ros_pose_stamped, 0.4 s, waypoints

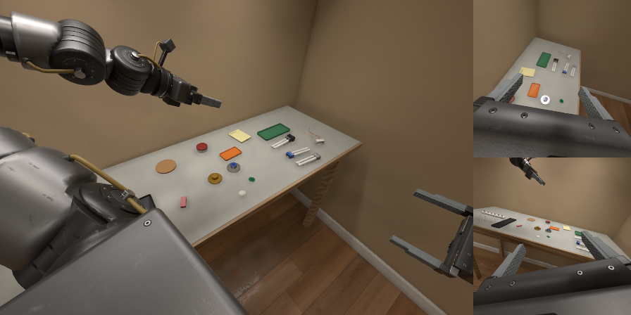R 520 -50 232, 2 100 -7, 91 1 41, 110. L 430 502 359, 87 -5 -50, -8 -100 -4, 110. Camera 111 59 583, 54 53 -65, 70 -72 0
right_pose: {position: {x: 0.5196, y: -0.0500, z: 0.2315}, orientation: {x: -0.404, y: -0.610, z: -0.578, w: 0.363}}
right_gripper: {position: 0.1100}
left_pose: {position: {x: 0.4297, y: 0.5022, z: 0.3591}, orientation: {x: 0.864, y: -0.042, z: 0.502, w: 0.003}}
left_gripper: {position: 0.1100}

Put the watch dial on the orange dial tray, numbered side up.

right_pose: {position: {x: 0.5197, y: -0.0499, z: 0.2232}, orientation: {x: -0.404, y: -0.610, z: -0.578, w: 0.363}}
left_pose: {position: {x: 0.4299, y: 0.5024, z: 0.3510}, orientation: {x: 0.864, y: -0.042, z: 0.502, w: 0.003}}
